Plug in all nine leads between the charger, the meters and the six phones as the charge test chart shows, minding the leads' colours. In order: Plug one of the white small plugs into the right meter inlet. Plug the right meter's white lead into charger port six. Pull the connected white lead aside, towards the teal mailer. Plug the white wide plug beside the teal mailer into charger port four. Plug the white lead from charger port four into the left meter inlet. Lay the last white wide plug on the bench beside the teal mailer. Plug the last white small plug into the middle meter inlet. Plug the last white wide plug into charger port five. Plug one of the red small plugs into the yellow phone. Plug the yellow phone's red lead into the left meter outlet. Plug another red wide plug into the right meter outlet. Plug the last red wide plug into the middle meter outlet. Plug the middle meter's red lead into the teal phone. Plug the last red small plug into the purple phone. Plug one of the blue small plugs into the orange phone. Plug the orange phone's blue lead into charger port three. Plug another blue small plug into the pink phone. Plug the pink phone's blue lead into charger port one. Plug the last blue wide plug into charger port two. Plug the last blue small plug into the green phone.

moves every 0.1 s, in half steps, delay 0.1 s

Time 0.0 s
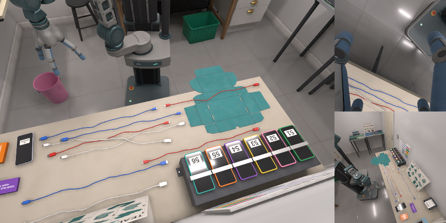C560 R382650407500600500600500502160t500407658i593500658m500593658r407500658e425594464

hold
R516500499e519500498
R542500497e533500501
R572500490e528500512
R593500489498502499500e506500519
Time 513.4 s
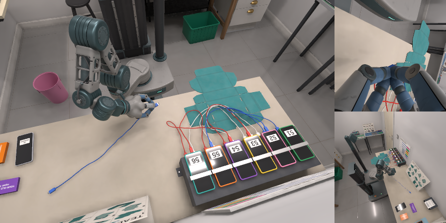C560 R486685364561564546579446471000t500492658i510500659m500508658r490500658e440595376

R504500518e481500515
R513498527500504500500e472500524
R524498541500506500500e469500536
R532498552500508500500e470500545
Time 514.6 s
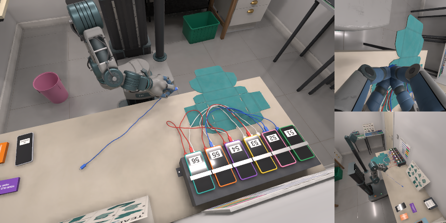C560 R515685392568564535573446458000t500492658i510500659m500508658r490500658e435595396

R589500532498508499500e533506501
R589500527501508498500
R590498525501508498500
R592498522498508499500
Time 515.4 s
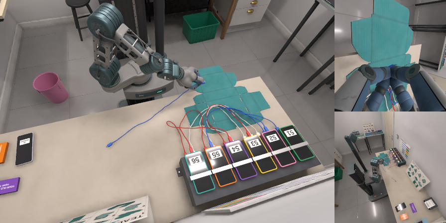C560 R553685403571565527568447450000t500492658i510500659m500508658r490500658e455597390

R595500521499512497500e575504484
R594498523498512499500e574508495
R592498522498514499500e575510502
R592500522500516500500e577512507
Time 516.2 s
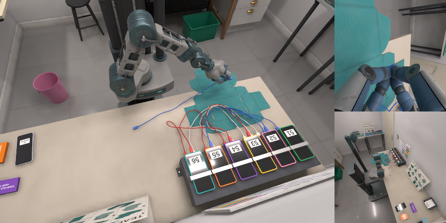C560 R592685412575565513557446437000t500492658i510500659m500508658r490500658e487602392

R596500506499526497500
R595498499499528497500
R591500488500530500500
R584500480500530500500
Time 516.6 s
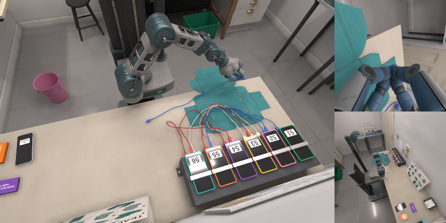C560 R611685413576564499544446428000t500492658i510500659m500508658r490500658e503609398

R573502472498530499500
R559502467498532499500
R551502465499532497500
R546502463499532497500
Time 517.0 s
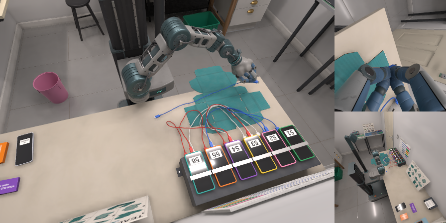C560 R625685407574565482528446420000t500492658i510500659m500508658r490500658e516615402

R538504461498532499500
R533506461500530500500
R528506458500530500500
R523506454498530499500
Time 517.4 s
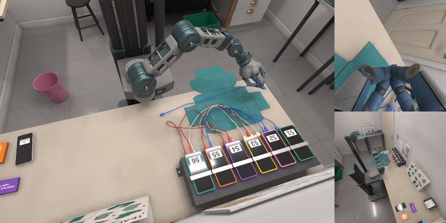C560 R633686398569565467510446416000t500492658i510500659m500508658r490500658e526620406

R519506454498530499500
R515506452500530500500
R510508449500532500500
R504510448498532499500
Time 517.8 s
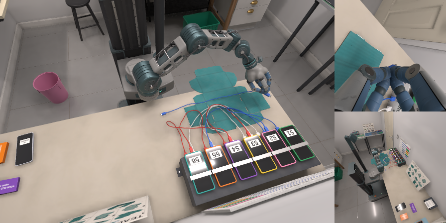C560 R636688388560565452491446416000t500492658i510500659m500508658r490500658e535625408

R498510450498530499500
R495510448500530500500
R493512447500530500500
R493514447498530499500
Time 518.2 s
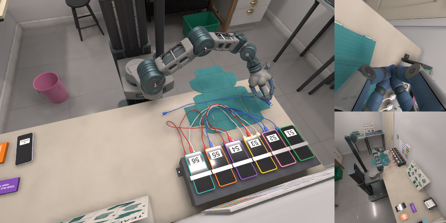C560 R636690376548565440473446420000t500492658i510500659m500508658r490500658e543629409

R491516446498530499500
R493518443500530500500
R496524437500530500500
R502530434498530499500
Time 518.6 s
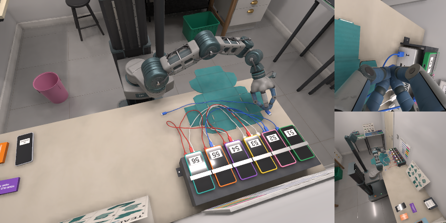C560 R634694364534565432456446428000t500492658i510500659m500508658r490500658e551635409

R507534438498526499500
R508532448500520500500
R506520467500512500500
R503508486
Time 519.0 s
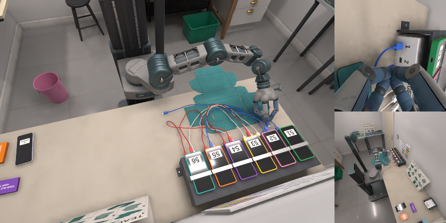C560 R635701352521565427445446437000t500492658i510500659m500508658r490500658e560643408

hold
hold
R503502495498498499500
R507504490498496499500
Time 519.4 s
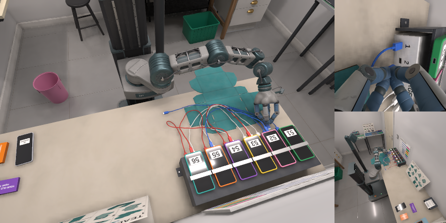C560 R635701351521564426444446437000t500492658i510500659m500508658r490500658e561643408

R509504487500496500500
R509504487
R507502490500498500500
R505500491
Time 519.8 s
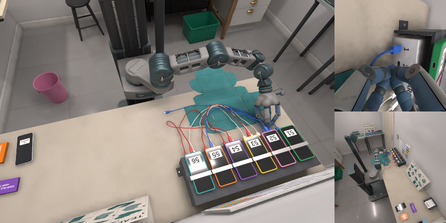C560 R637702349522564427445446436000t500492658i510500659m500508658r490500658e561644406

R500500491
R502500492
R501500494
R503500495
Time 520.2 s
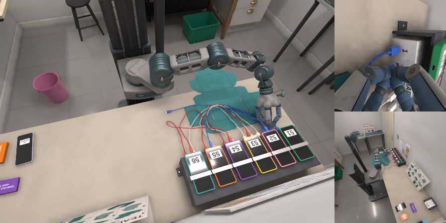C560 R638702347523564427446446436000t500492658i510500659m500508658r490500658e561644405

R502500492
R502500492
R501500489
R501500489
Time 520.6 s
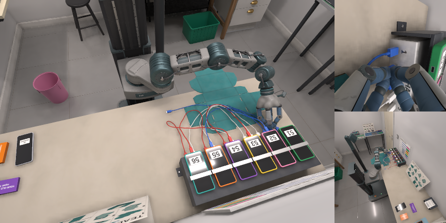C560 R638702346523564427446446436000t500492658i510500659m500508658r490500658e562644405

R501500489
hold
hold
R501500489
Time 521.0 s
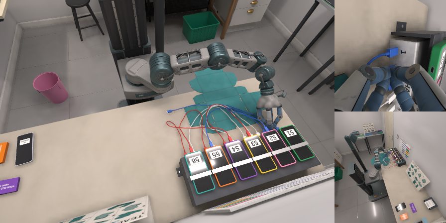C560 R638702346523564427446446436000t500492658i510500659m500508658r490500658e562644405

R501500485
R503500481
R503502477
R503502477
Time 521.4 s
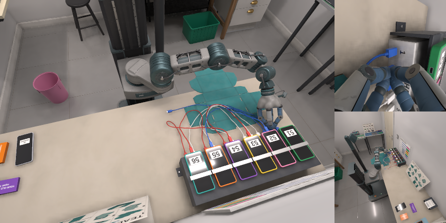C560 R638702346523565427446446435000t500492658i510500659m500508658r490500658e562645405

R504502475t500529479i459500466m500460467r541500467
R504502475t500526482i463500471m500465472r536500472
R502502479t500526483i464500472m500465473r536500473
R503500481t500522486i468500477m500470478r531500478
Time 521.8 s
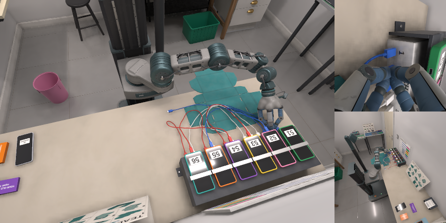C560 R639702344522565427446446435000t500492658i510500659m500508658r490500658e562645404

Rt500518490i474500483m500475484r526500484
Rt500515492i479500487m500481488r520500488
Rt500511495i485500492m500486493r515500493
R501502485t500509496i488500494m500490495r511500495
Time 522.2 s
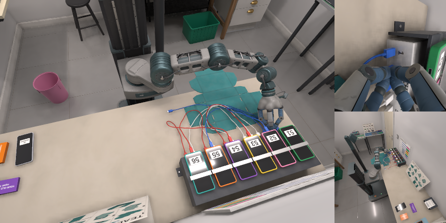C560 R639702344522565427446446435000t500491659i511500659m500509659r489500659e563645404

R500502491
R499502497t500507496i490500495m500492495r510500495
R498502499t500499497i498500496m500499497r502500496
R498502499t500490499i506500498m500507498r495500498e498508499
